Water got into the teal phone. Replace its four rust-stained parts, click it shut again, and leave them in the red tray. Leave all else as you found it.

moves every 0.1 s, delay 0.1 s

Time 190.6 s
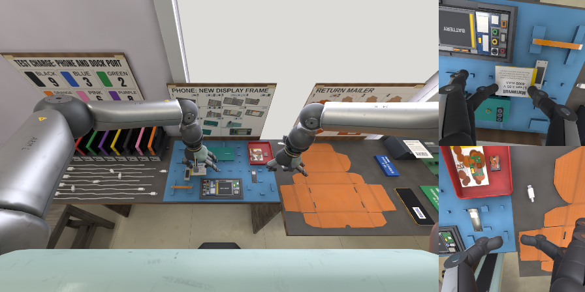C554 R562662334499600501600501500027t500477629i523602629m500521631r477603629e617552299 L479668339502600499400502496051t500537644i523420644m500469646r477422645e415567316 E500554

L543499468e531502507
L542499469500501499500e536496508
L538501472500501499500e533500505
L533503476e530506502
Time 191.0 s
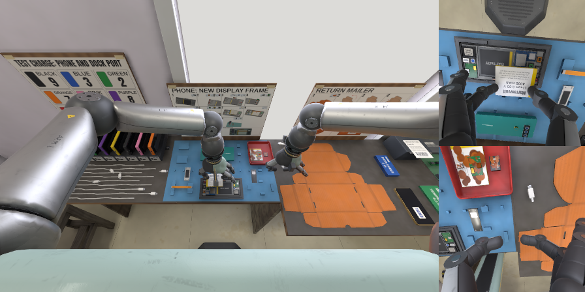C554 R562662334499600501600501500027t500477629i523602629m500521631r477603629e616552299 L498668326503600498400503498051t500537644i523420644m500469646r477422645e429568319 E500554

L519509484500501500500
L507512492
L501508497
hold
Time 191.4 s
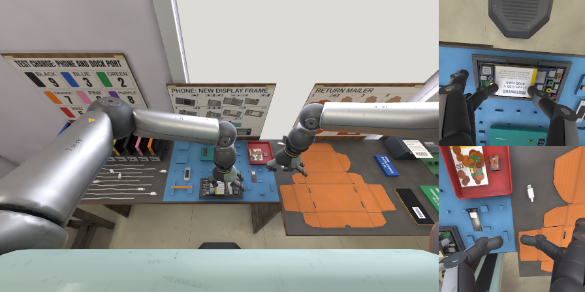C554 R562662334499600501600501500027t500477629i523602629m500521631r477603629e616553299 L503672322502600498400502499051t500537644i523420644m500469646r477422645e435571319 E500554

hold
L500499499
hold
hold
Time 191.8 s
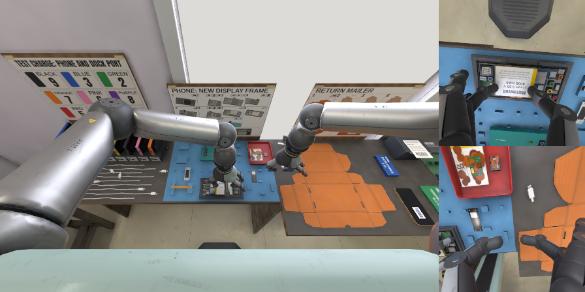C554 R562662334499600501600501500027t500477629i523602629m500521631r477603629e616553299 L504672322503600498400503499051t500537644i523420644m500469646r477422645e435571319 E500554

hold
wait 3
L499502500
L499504501
L499504500
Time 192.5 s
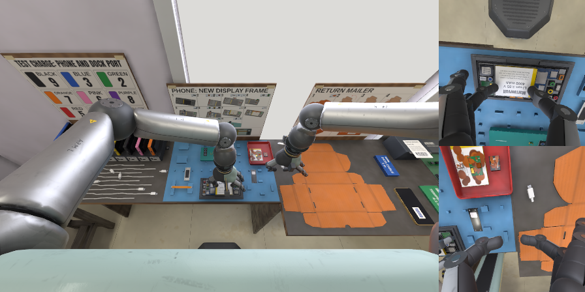C554 R562662334499600501600501500027t500477629i523602629m500521631r477603629e616553299 L504673322503600498400503499051t500537644i523420644m500469646r477422645e435572319 E500554

hold
L499501499
L498501500
L498501500499499500500
L497501501
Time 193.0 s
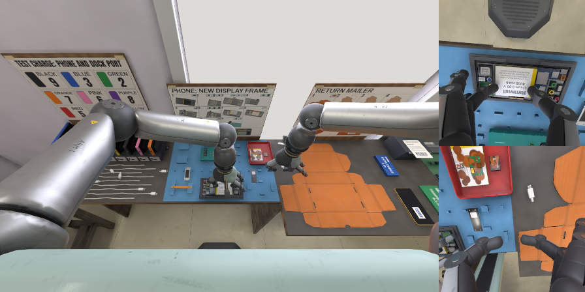C554 R562662334499600501600501500027t500477629i523602629m500521631r477603629e616553299 L503674323502600498400502499051t500537644i523420644m500469646r477422645e435572319 E500554

L497501501500500500500
hold
L497501500501500500500
hold
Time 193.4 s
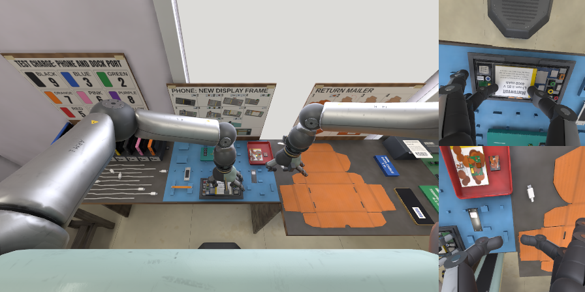C554 R562662334499600501600501500027t500477629i523602629m500521631r477603629e616553299 L503674323502600497400502499051t500537644i523420644m500468646r477422645e435572319 E500554

L498501500502500501500
L499502499
hold
hold
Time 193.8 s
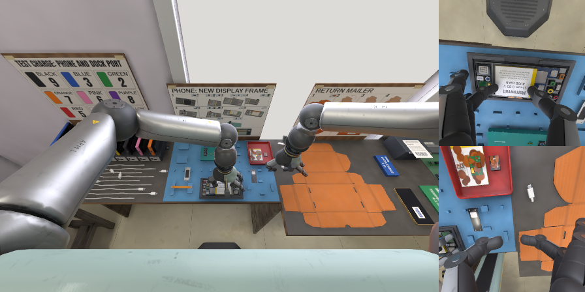C554 R562662334499600501600501500027t500477629i523602629m500521631r477603629e616553300 L503674323501600499400501499051t500537644i523420644m500469646r477422645e436572319 E500554

L498500499t500490499i500499499m500515496r500498500
L498499499t500495500i500490494m500507499r500490495
L499499499t500500501i500483489m500498500r500482490
Lt500502500i500483489m500495500r500482489
Lt500502500i500487491m500494500r500487491
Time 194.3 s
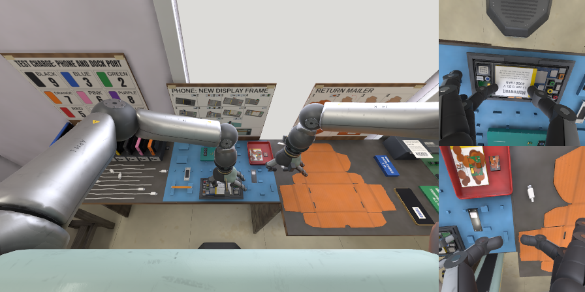C554 R562662334499600501600501500027t500477629i523602629m500521631r477603629e616553299 L503674323500600499400500499052t500537645i523406636m500467646r477407637e436572319 E500554

Li500491493r500491492
Lt500502500m500498500
hold
L499499499t500502501
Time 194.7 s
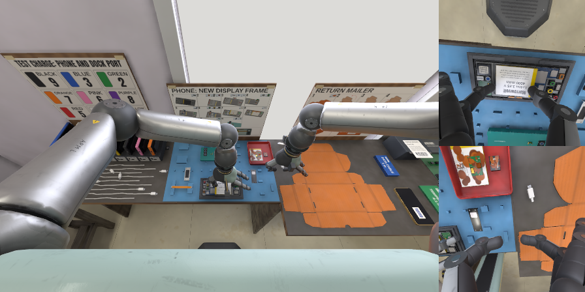C554 R562662334499600501600501500027t500477629i523602629m500521631r477603629e616553299 L503674323501600499400501499057t500538645i523398629m500463646r477398629e436572319 E500554

L498497499r500499500
L499495499
L499492499
L499489499t500499500
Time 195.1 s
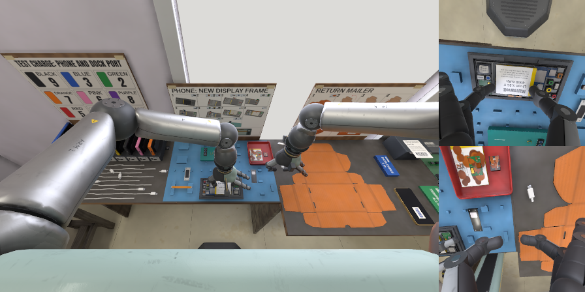C554 R562662334499600501600501500027t500477629i523602629m500521631r477603629e616553299 L503672323501600499400501499059t500540645i523398629m500463646r477397629e436571319 E500554

L499488499
L500492499
hold
hold
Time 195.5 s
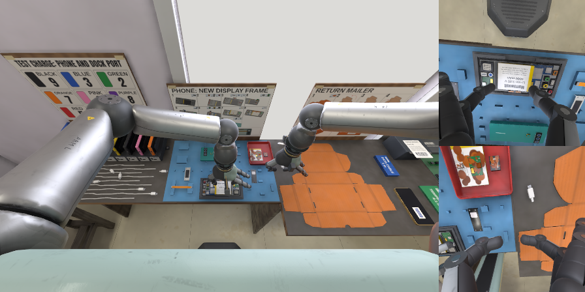C554 R562662334499600501600501500027t500477629i523602629m500521631r477603629e616553299 L503669323501600499400501499058t500539645i523398629m500463646r477397629e435569320 E500554

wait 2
L499504499
L500508498
L501509498500501500500
L501508499
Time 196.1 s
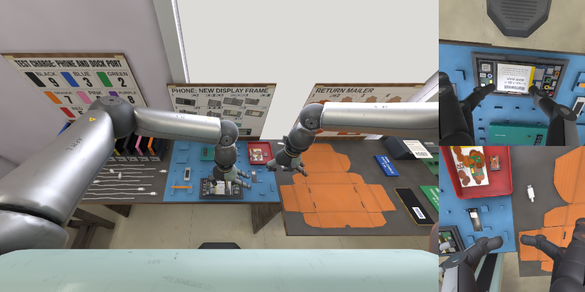C554 R562662334499600501600501500027t500477629i523602629m500521631r477603629e616553299 L503671322500600499400500499058t500539645i523398629m500463646r477397629e436571319 E500554

L500506499
L499504499
L499502499
hold
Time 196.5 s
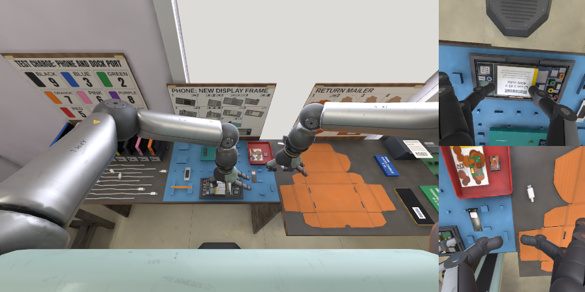C554 R562662334499600501600501500027t500477629i523602629m500521631r477603629e616553299 L504673323500600499400500500058t500539645i523398629m500463646r477397629e437572319 E500554

Lt500499500
hold
Lt500498500m500501501
Lt500495500m500505501
Lm500505500
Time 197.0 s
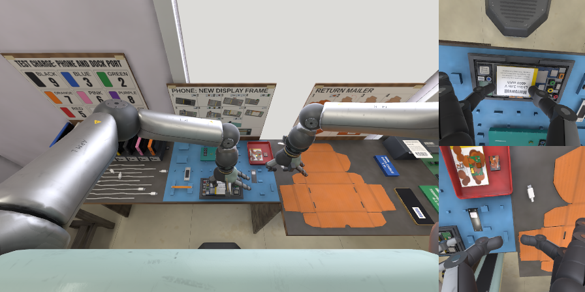C554 R562662334499600501600501500027t500477629i523602629m500521631r477603629e616553299 L503673323500600499400500500057t500538645i523398629m500464647r477397629e437572319 E500554

L500502499t500495500m500505500
Lt500495500m500506500
Lm500505500
Lt500495500m500505500
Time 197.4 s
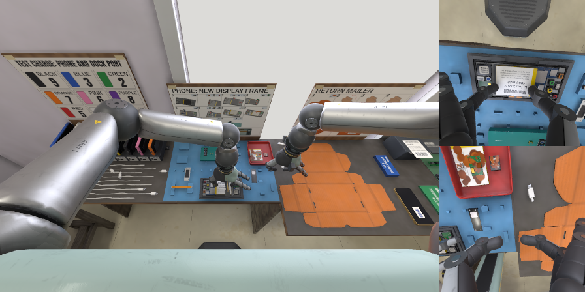C554 R562662334499600501600501500027t500477629i523602629m500521631r477603629e617553300 L503674323499600499400499500050t500537645i523398629m500470647r477397629e438572319 E500554

Lm500501500
Lt500495500
Lt500495500
Lt500495500
